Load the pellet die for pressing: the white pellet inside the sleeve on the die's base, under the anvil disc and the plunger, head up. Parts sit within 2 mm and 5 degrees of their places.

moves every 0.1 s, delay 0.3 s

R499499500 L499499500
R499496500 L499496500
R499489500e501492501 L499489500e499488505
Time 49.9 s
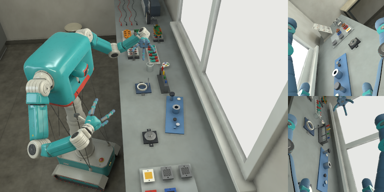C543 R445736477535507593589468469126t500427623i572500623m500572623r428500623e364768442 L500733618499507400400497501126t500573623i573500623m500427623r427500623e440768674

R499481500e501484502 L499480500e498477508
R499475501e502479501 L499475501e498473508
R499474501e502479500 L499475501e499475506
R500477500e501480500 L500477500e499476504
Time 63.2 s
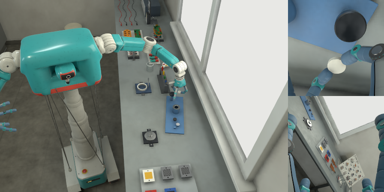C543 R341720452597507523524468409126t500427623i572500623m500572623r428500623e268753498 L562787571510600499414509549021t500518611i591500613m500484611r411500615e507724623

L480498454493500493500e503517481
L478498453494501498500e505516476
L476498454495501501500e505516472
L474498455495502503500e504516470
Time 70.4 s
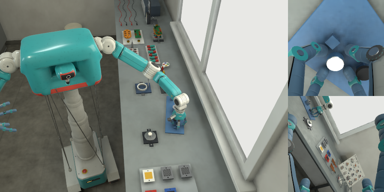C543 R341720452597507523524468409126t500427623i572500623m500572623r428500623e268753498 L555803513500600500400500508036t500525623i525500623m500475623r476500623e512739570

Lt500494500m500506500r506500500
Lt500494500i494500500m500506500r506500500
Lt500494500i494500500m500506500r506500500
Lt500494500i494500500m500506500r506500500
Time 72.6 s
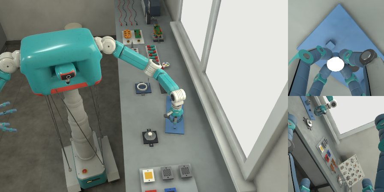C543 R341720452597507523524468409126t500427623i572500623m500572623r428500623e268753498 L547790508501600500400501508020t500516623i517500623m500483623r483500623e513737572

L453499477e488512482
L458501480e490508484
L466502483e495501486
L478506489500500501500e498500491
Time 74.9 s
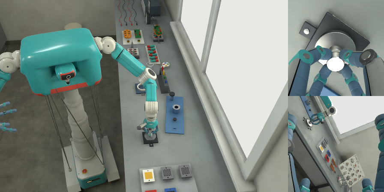C543 R341720452597507523524468409126t500427623i572500623m500572623r428500623e268753498 L510795490500600500400500508020t500516623i517500623m500483623r483500623e505745561

hold
Lt500495498i493500497m500507497r507500497
Lt500501500i499500500m500501500r501500500
Lt500502500i501500500m500499500r498500500
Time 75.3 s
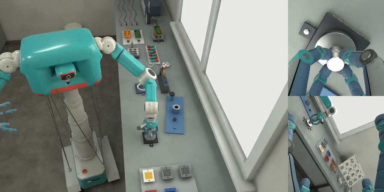C543 R341720452597507523524468409126t500427623i572500623m500572623r428500623e268753498 L510795489500600500400500508020t500516623i516500623m500483623r483500623e505745561

Lt500503500i503500500m500497500r497500500
Lt500503500i504500500m500496500r496500500
Lt500508500i508500500m500492500r492500500
L499499501t500508500
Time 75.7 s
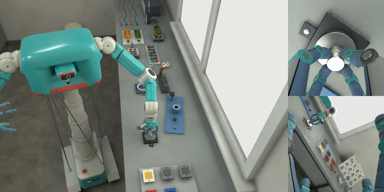C543 R341720452597507523524468409126t500427623i572500623m500572623r428500623e268753498 L510795490500600500400500508023t500518624i518500624m500481624r482500623e505745561

hold
hold
hold
hold
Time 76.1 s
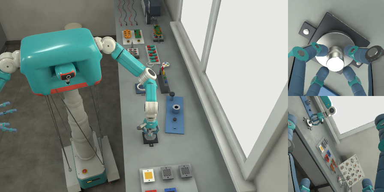C543 R341720452597507523524468409126t500427623i572500623m500572623r428500623e268753498 L510795490500600500400500508037t500525624i525500624m500475624r475500623e505746561

hold
L500491501t500507500i508500500m500493500r492500500
L502482503t500511500i512500500m500489500r488500500
L511474511500499499500
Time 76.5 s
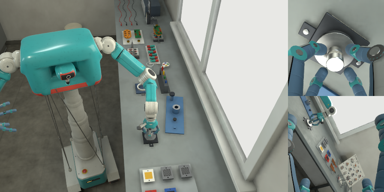C543 R341720452597507523524468409126t500427623i572500623m500572623r428500623e268753498 L510795490500600500400500508041t500527624i526500624m500473624r474500623e505746561

L519472520500497500500i507500499
L525480528500491500500e517483526
L528490531500485500500
L529496531500483500500
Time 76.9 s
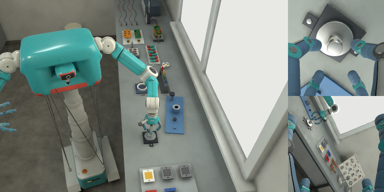C543 R341720452597507523524468408126t500427623i572500623m500572623r428500623e268753498 L513787493500600500400500507060t500537624i536500624m500464624r463500623e507743563

L527498530500482500500
L526499531500482500500
L526499531500482500500
L525499531500482500500e500498523
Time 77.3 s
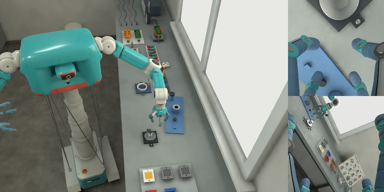C543 R341720452597507523524468409126t500427623i572500623m500572623r428500623e268753498 L525783506500600500401500485062t500538624i538500623m500462624r462500623e513737575

L525499532501482500500
L525500532501482500500
L524499532500482500500
L524499533500482500500
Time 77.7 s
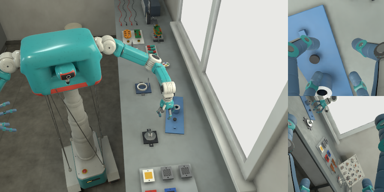C543 R341720452597507523524468409126t500427623i572500623m500572623r428500623e268753498 L535783517500600500408500462062t500538624i538500623m500462624r462500623e514735586

L524499533500483500500e498496520
L522502532500488500500e497498517
L520504528500493500500e497498515
L514506519
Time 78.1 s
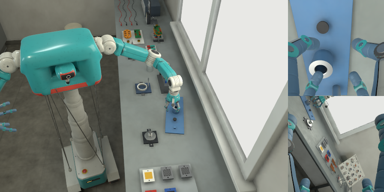C543 R341720452597507523524468409126t500427623i572500623m500572623r428500623e268753498 L546783531500600500422500438062t500538624i538500623m500462624r462500623e514733596

L506508511
L502505504
hold
hold
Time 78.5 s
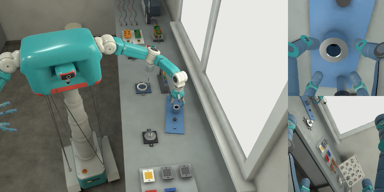C543 R341720452597507523524468409126t500427623i572500623m500572623r428500623e268753498 L554785543500600500430500428062t500538624i538500623m500462624r462500623e513732602

hold
hold
hold
L499499500
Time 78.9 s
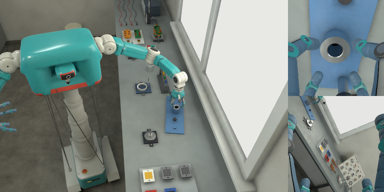C543 R341720452597507523524468409126t500427623i572500623m500572623r428500623e268753498 L555787544500600500430500429062t500538624i538500623m500462624r462500623e513732603

hold
hold
hold
L501505499
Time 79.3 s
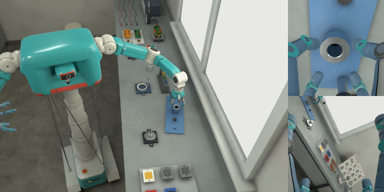C543 R341720452597507523524468409126t500427623i572500623m500572623r428500623e268753498 L555787544500600500430500429062t500538624i538500623m500462624r462500623e513732603

L502512497
L501517497
L500519499
L499517500
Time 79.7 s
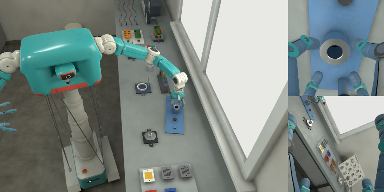C543 R341720452597507523524468409126t500427623i572500623m500572623r428500623e268753498 L555789543500600500430500429062t500538624i538500623m500462624r462500623e513733602

L500511501
L500505501
hold
L500499500
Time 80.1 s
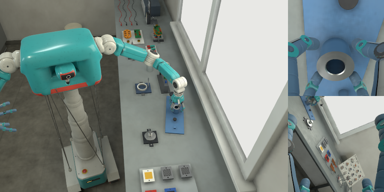C543 R341720452597507523524468409126t500427623i572500623m500572623r428500623e268753498 L555796543500600500430500429062t500538624i538500623m500462624r462500623e512736600

hold
Lt500495500i496500501m500505500r505500500
Lt500494500i495500501m500506500
Lt500494500i495500500r505500500
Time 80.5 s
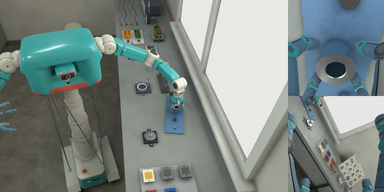C543 R341720452597507523524468409126t500427623i572500623m500572623r428500623e268753498 L555797543500600500430500429062t500538624i538500623m500462624r462500623e511736600

Lt500494500i494500500m500506500r505500500
Lt500494500i494500500m500506500r506500500
Lt500494500i494500500m500506500
Lt500499499i494500499m500501499r501500499
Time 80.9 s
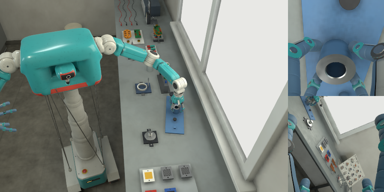C543 R341720452597507523524468409126t500427623i572500623m500572623r428500623e268753498 L555797543500600500430500429051t500532624i534500624m500467624r466500623e512736600

Li497500499r500500499
Lt500491497i490500497m500513496r511500497
Lt500484495i481500493m500523492r521500493
Lt500480492i475500489m500529488r528500489
hold
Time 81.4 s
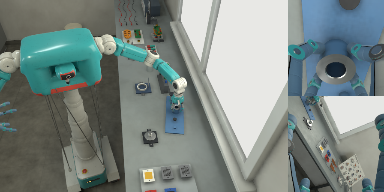C543 R341720452597507523524468409126t500427623i572500623m500572623r428500623e268753498 L555797543500600500430500429047t500529623i529500623m500469623r468500623e512736600

hold
L500491501
L499482500
L496470494e504493500
L490462487
L482466475
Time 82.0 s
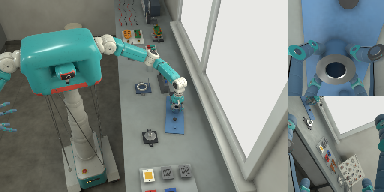C543 R341720452597507523524468408126t500427623i572500623m500572623r428500623e268753498 L555796543500600500430500429044t500527623i528500623m500470623r470500623e512736600

L474475465
L469485460
L468491459e499511470
L466495459e497512468
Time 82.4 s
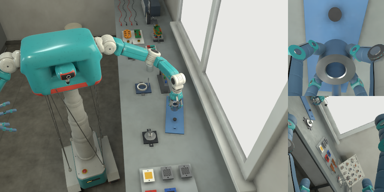C543 R341720452597507523524468409126t500427623i572500623m500572623r428500623e268753498 L549783535500600500430500429044t500527623i528500623m500470623r470500623e514733599

L466497459e500503469
L465497460e500501468
L465497461e497505466
L464497462e497501466
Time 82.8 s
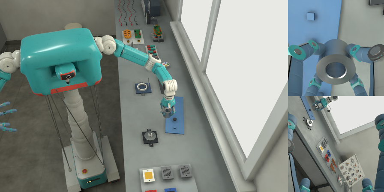C543 R341720452597507523524468409126t500427623i572500623m500572623r428500623e268753498 L535781516500600500430500429044t500527623i528500623m500470623r470500623e514736587

L465497464e496500467
L469498469
L474501475
L483504484
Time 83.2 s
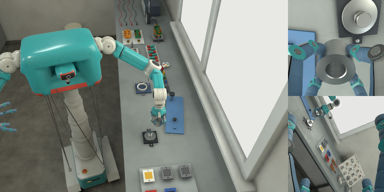C543 R341720452597507523524468408126t500427623i572500623m500572623r428500623e268753498 L520781499500600500430500429044t500527623i528500623m500470623r470500623e513737572

L491506492
L497503498
hold
hold
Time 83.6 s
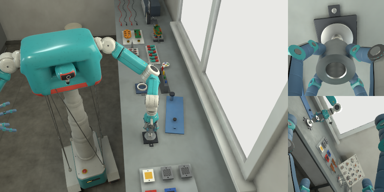C543 R341720452597507523524468408126t500427623i572500623m500572623r428500623e268753498 L511783490500600500430500429044t500527623i528500623m500470623r470500623e510739561

hold
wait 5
L499498501
L499500501i475499488m499528488r526499489
L499502500
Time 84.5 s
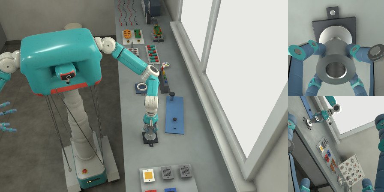C543 R341720452597507523524468408126t500427623i572500623m500572623r428500623e268753498 L511784489500600500430500429044t500527623i528500623m500470623r470500623e509739561

L500503500i475499488m499527488r526499489
L499503500i475499489m499527488r526499489
L499502501i476499489m499528488r526499489
L499502501i476499489m499528488r526499489
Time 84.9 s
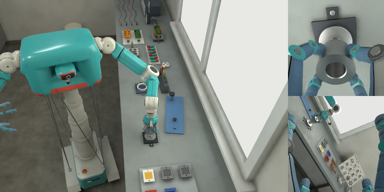C543 R341720452597507523524468408126t500427623i572500623m500572623r428500623e268753498 L510785489500600500430500429044t500527623i528500623m500470623r470500623e509740561

L500503501i475499489m499528488r526499489
L499503501i475499489m499527488r526499489
L499502501i475499489m499527488r526499489
L499502500i475499489m499528488r526499489
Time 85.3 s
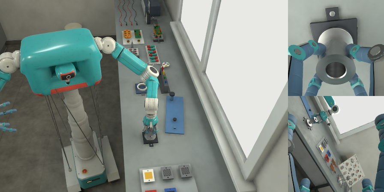C543 R341720452597507523524468408126t500427623i572500623m500572623r428500623e268753498 L510788489500600500430500428044t500527623i528500623m500470623r470500623e508741561

L500503501i475499488m499528488r526499489
L500503501i475499488m498527488r526499488
L500502501i475499488m498527488r526499488
L500502501i475499489m498528488r526499489
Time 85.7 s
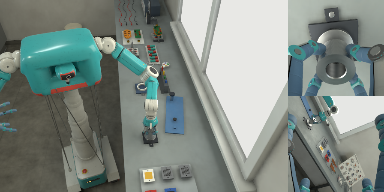C543 R341720452597507523524468408126t500427623i572500623m500572623r428500623e268753498 L510791489500600500430500429044t500527623i528500623m500470623r470500623e508741561

L500503501i476499489m498528488r526499489
L499503501i475499489m498528488r526499489
L499503501i475499489m498527489r526499489
L499501501i475499489m498527489r526499489
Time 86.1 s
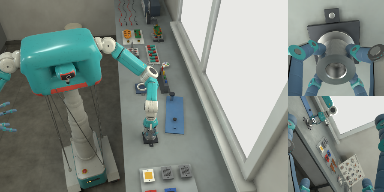C543 R341720452597507523524468408126t500427623i572500623m500572623r428500623e268753498 L511793489500600500430500429044t500527623i528500623m500470623r470500623e508742561

Li475499489m498527489r526499489
L500497501i475499489m498527489r526499489 B500500500
Li475499489m498527489r526499489
Li475499488m498528488r526499489
Li475499488m498528488r526499489
Li475499488m498528488r526499489
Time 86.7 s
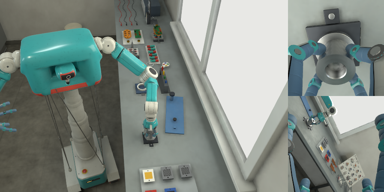C543 R341720452597507523524468409126t500427623i572500623m500572623r428500623e268753498 L510794489500600500430500429044t500527623i528500623m500470623r470500623e507742561

Li475499488m498528488r526499489
L499499501t500490497i487499496m499515496r514499496
Lt500501500i499500500m500501500r501500500
Lt500502500i501500500m500499500r499500500
Lt500503500i502500500m500498500r497500500
Lt500503500i503500500m500497500r497500500
Lt500508500i508500500m500493500r492500500
Lt500508500i508500500r494500500
hold
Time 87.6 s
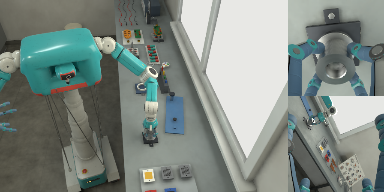C543 R341720452597507523524468409126t500427623i572500623m500572623r428500623e268753498 L510794489500600500430500429049t500530623i530500623m500467624r468500623e507742561

Lm500498500
hold
hold
hold
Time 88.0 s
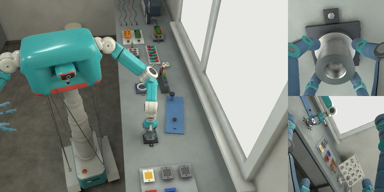C543 R341720452597507523524468408126t500427623i572500623m500572623r428500623e268753498 L510794489500600500430500429063t500538623i538500624m500461624r462500623e507743561

L500491501t500495500i494500500m500506500r505500500
L501481502
L507471508t500499499i498500499m500502499r502500499
L514466516t500494499i491500498m500509498r509500498
L522472527500497500500t500498500i499500500m500501500r502500500
L529481536500493500500m500501500e512490532
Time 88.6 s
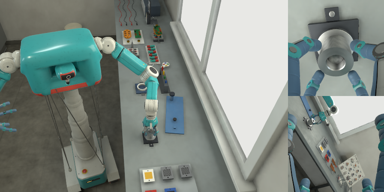C543 R341720452597507523524468408126t500427623i572500623m500572623r428500623e268753498 L511789490500600500430500429056t500534623i534500624m500466624r465500623e508741561

L531490541500489500500
L530496543500487500500i501500500
L528498544501486500500
L527499545501485500500
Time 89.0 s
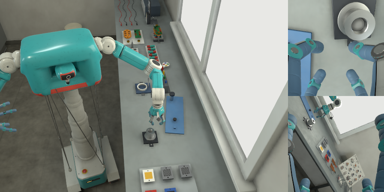C543 R341720452597507523524468409126t500427623i572500623m500572623r428500623e268753498 L521779502500600500435500424051t500532623i532500623m500468623r468500623e514735571

L525499545500485500500e499492540
L523499546500486500500e496493539
L522499548500486500500
L520499549500485500500
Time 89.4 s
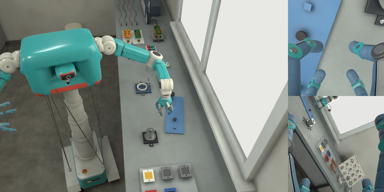C543 R341720452597507523524468409126t500427623i572500623m500572623r428500623e268753498 L533779521500600500454500411051t500532623i533500623m500468623r468500623e516731589

L518499549500485500500
L517500550501486500500
L515500550501488500500e486495534
L512500548500490500500e485498531
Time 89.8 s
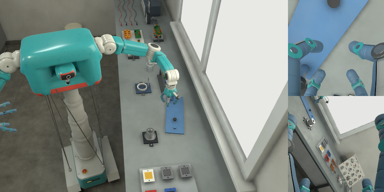C543 R341720452597507523524468409126t500427623i572500623m500572623r428500623e268753498 L542778542500600500474500403051t500532623i533500623m500468623r468500623e514727607

L509501543500493500500e485498527
L506503535
L504506522
L502509511
